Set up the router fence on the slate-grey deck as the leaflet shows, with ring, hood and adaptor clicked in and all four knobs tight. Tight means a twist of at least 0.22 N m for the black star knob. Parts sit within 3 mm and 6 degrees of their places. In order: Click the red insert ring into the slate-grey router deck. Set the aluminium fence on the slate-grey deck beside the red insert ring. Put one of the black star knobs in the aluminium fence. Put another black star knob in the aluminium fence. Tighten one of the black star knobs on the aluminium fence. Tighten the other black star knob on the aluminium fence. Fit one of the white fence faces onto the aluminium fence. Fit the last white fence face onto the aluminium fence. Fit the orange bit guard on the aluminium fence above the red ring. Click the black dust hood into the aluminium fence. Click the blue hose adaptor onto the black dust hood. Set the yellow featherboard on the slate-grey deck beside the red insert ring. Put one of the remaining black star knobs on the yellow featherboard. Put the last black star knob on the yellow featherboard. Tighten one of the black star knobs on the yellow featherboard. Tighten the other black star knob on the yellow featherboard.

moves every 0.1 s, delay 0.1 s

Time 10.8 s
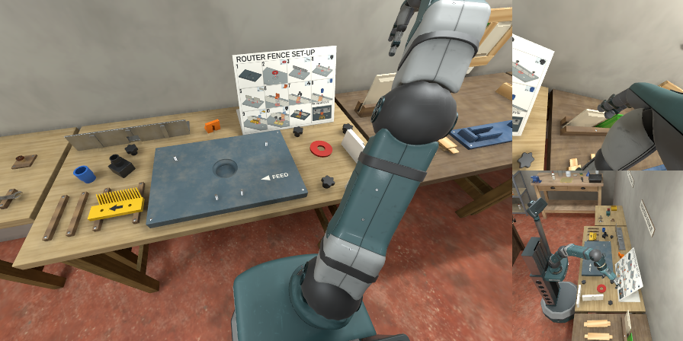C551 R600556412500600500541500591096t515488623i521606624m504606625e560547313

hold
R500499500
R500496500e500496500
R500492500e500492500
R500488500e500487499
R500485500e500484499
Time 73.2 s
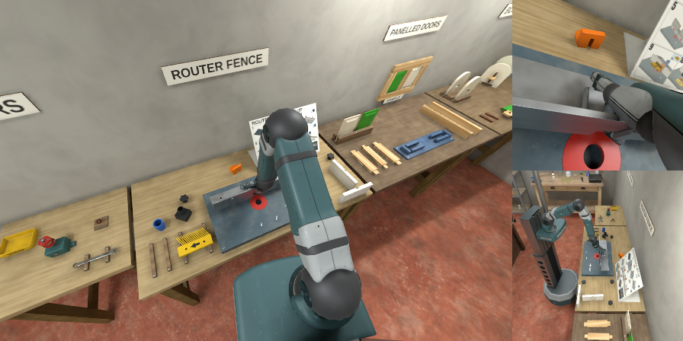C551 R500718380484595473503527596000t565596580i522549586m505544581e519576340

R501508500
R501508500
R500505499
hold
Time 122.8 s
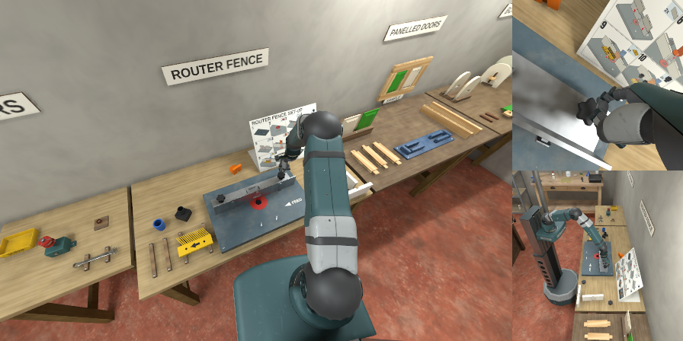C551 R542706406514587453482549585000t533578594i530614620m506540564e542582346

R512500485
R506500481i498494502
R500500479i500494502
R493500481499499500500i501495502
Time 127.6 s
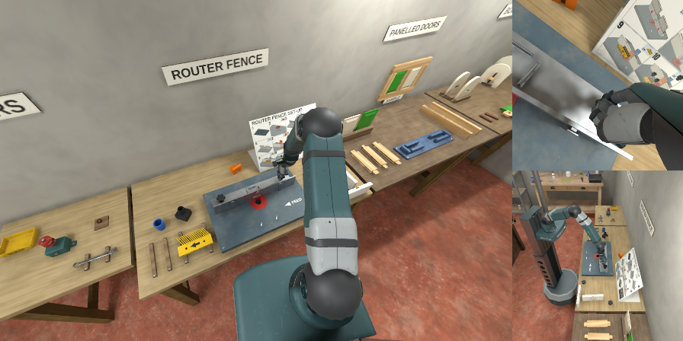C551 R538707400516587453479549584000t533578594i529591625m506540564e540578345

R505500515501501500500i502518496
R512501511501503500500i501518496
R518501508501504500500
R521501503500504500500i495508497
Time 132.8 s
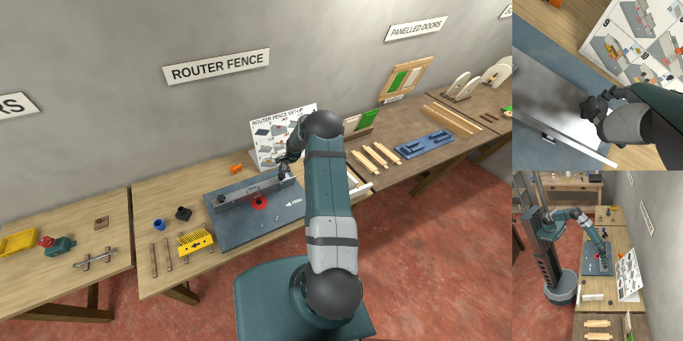C551 R541707405515588455481547586000t533578594i531616619m506540564e543581345

R499493508498500500500i486463505
R501484506i490467504
R503476502i495470502
R502480500i502494501
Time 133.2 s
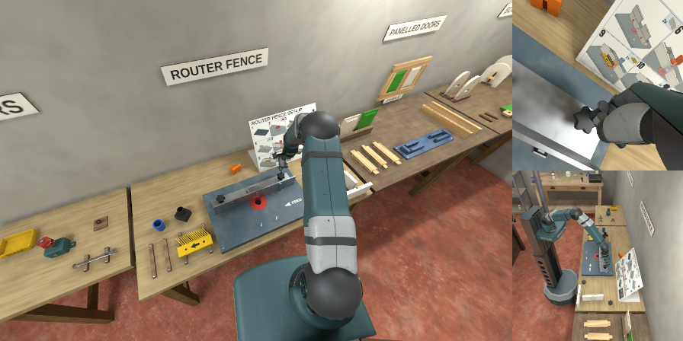C551 R538703408515587454479548585000t533578594i516582625m506540564e540582346

R500490501500500500500i509524498
R499499501i511530497
Ri507521497
Ri505511497
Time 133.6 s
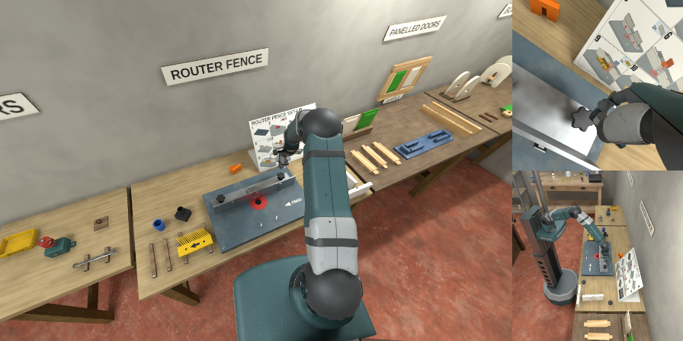C551 R538699409515587454480548585000t533578594i525602624m506540564e540579344

R501499500t500498503i502504499m500500501
Rt499483517i500501500m500498513
R502500500t492450531i496499501m499513543
Rt485424527i494497502m499547558
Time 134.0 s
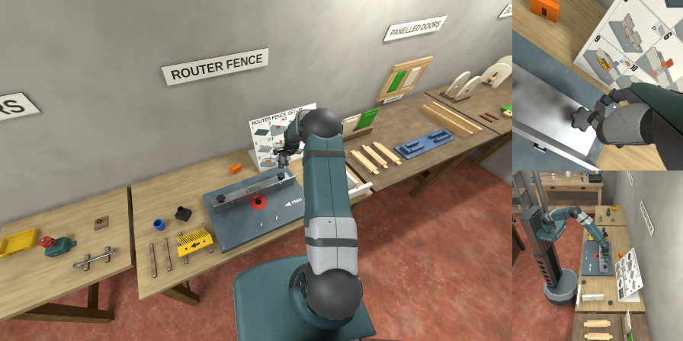C551 R539699409515587454480548585000t533569605i527608622m506538572e540579345

R500500500t486432513m499559545
Rt489454498i497498501m499549518
Rt494478495m500528501
Rm500514499
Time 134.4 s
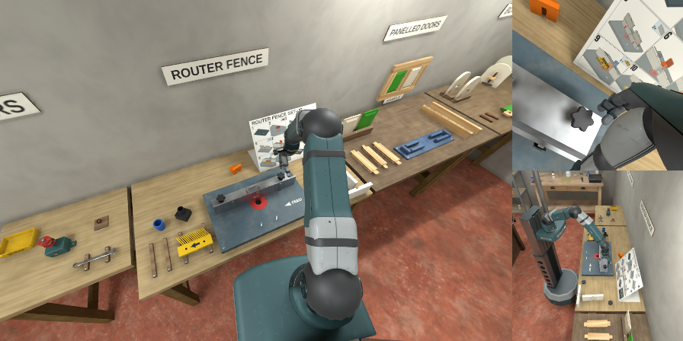C551 R539699409515587454480548585091t517495625i521606624m504596626e540579345

Rm500508500
R501500500t500505501i500495501m500495500
R510500500499499500500t500517501i500484501m500487500
R521500500498497499500i500485501
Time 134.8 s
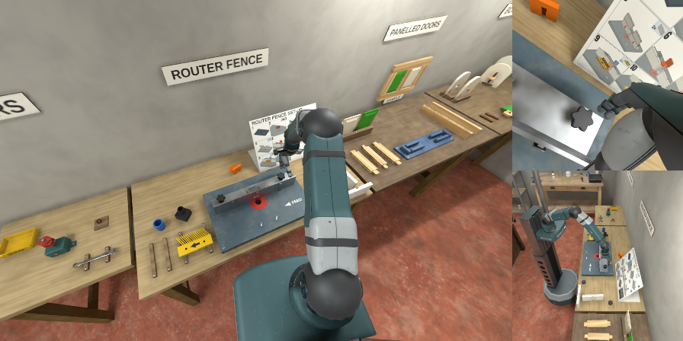C551 R539699409515587454480549585096t515491624i521602625m504602625e540579345

R535499501498494499500t500513500i500488500m500488500
R545499501497492498500t500513500i500488500m500488500
R551499499497491498500t500507500i500489500m500488500
R552499497497491499500t500507500i500495500m500495500
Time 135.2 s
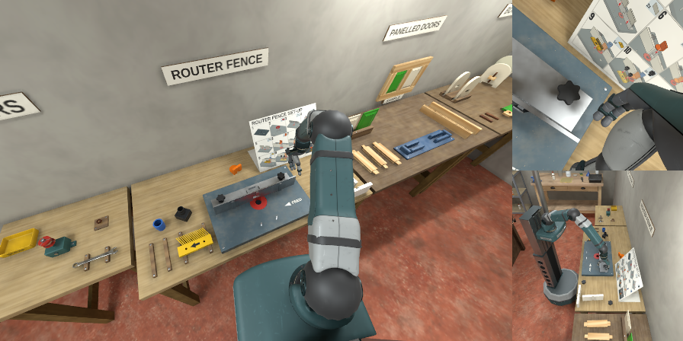C551 R555699409521585452473552581059t515510624i521584625m504585625e547581345

R552499496497491499500i500497500m500495500
R551499495497491499500i500498500m500499500
R551499493496491500500m500498500
R551498492497491500500t500502500i500498500
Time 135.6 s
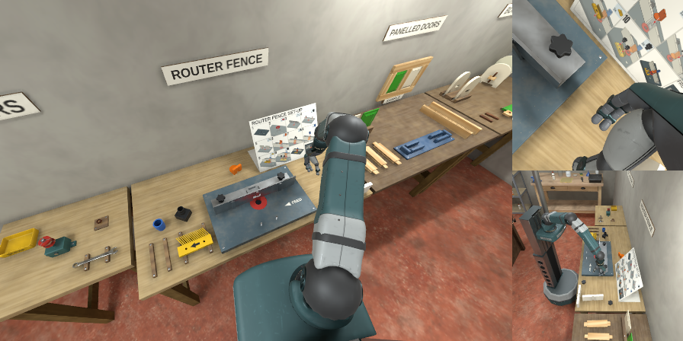C551 R576698408529583452464556575050t515515624i521579625m504580625e557584345

R551498490497490500500t500501500i500499500m500498500
R550498488497490500500
R550498487497491501500m500499500
R550498486497492501500
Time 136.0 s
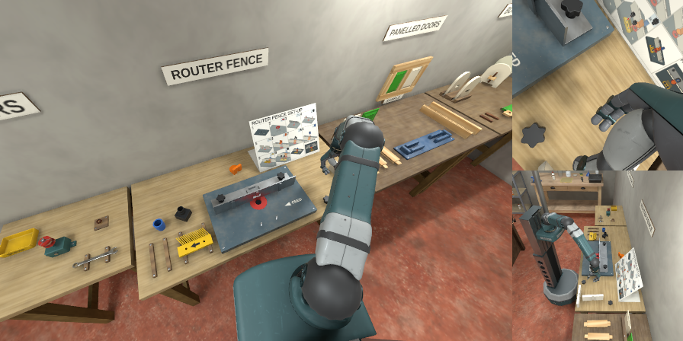C551 R598698404535581452454559566048t515516624i521578625m504578625e568588344

R549498484497491501500
R548498482498491501500
R547500481498491502500
R545502482498492502500
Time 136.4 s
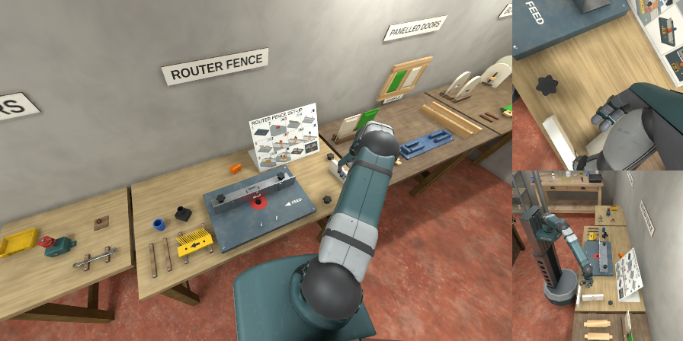C551 R619697397540579454445561558048t515516624i521578625m504578625e578592340

R532509487498494502500
R517515493
R505513497500499500500
R501506500
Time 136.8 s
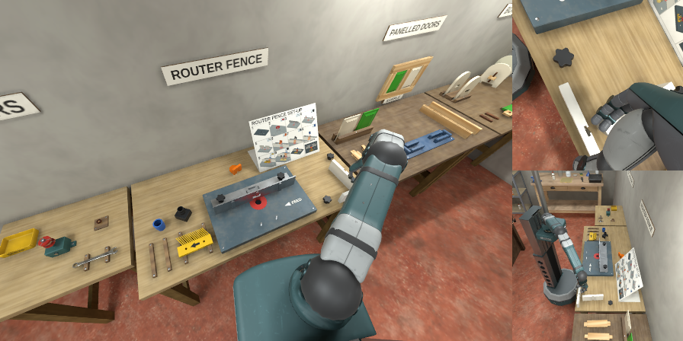C551 R630701392541579455440561552048t515516624i521578625m504578625e586599338

hold
hold
R499501501499505500500
R498502501498510500500
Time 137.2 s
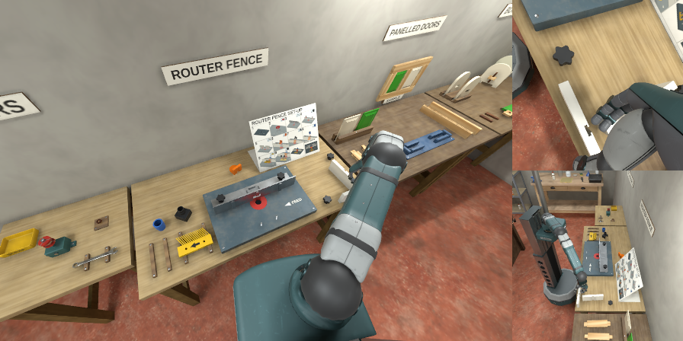C551 R630702392541579455440561552048t515516624i521578625m504578625e586600338

R499507501498512500500
R499513501498511500500
R500518501499507500500
R500520501
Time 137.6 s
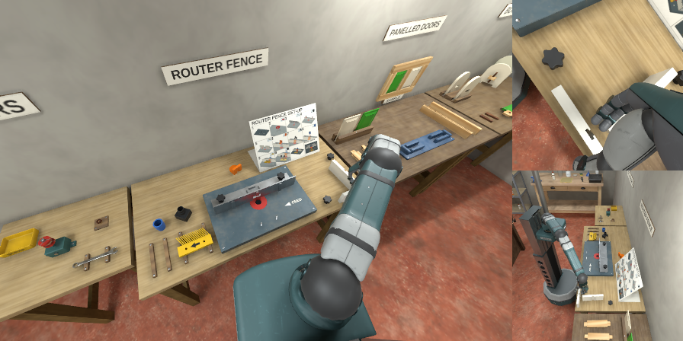C551 R630706392533578447449562560048t515516624i521578625m504578625e587605339

R500521500
R500521499500500500500
R500519500
R500516500
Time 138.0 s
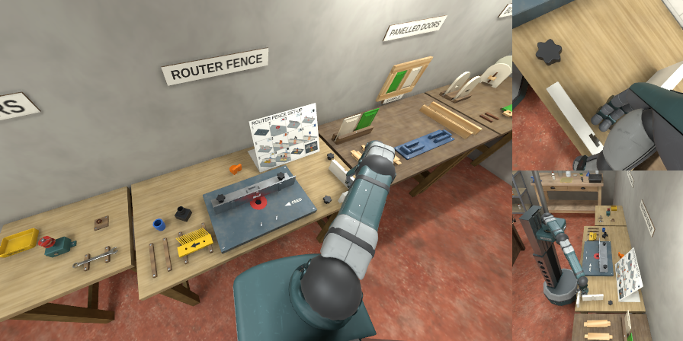C551 R630714392533578447450562560048t515516624i521578625m504578625e587613339

R500510500
hold
hold
hold
Rt500505500i500495500m500495500
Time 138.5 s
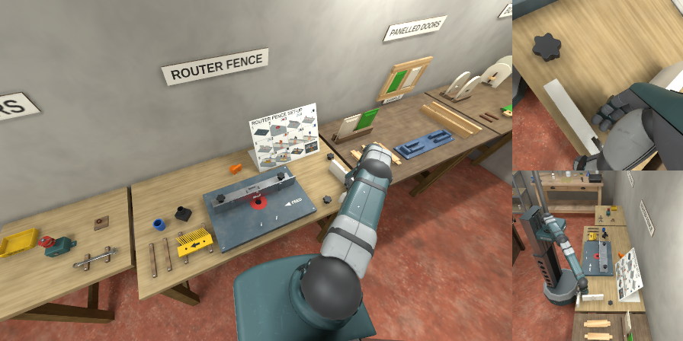C551 R630718392533578447450562560048t515516624i521578625m504578625e587618339

hold
Ri500495500m500495500
Rt500504500i500495500m500495500
Rt500504500i500495500m500495500
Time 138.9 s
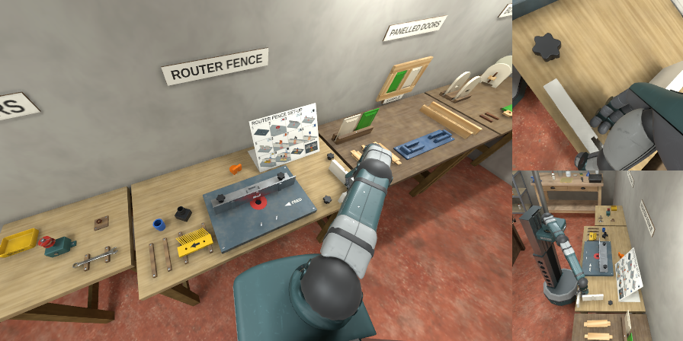C551 R630718392533578447450562560038t515520624i521572625m504573625e587618339

Ri500495500m500495500
Rt500504500i500495500m500495500
Rt500499500i500499500m500495500
Rm500495500
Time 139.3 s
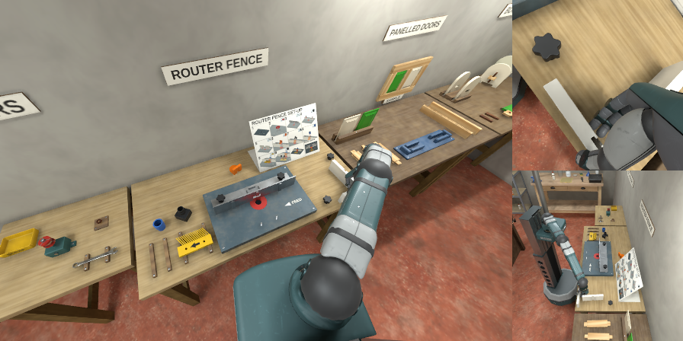C551 R630718392533578447450562560030t516523625i521568626m504567625e587618339

Rm500495500
Rm500495500
Rt500501500i500499500m499500500
Rt500508499i500495499m500499499
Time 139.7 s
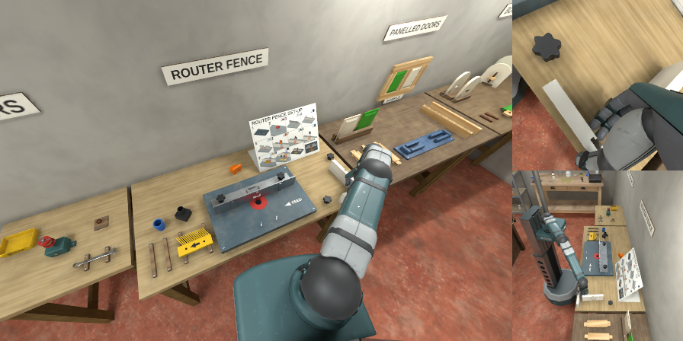C551 R630718392533578447450562560029t515521624i521568626m504562626e587618339

Rt501514497i500491498m500498498
Rt501517496i500490497m500496498
Rt501512497i500491497m500495498
Rt500509498i500492498m500493498
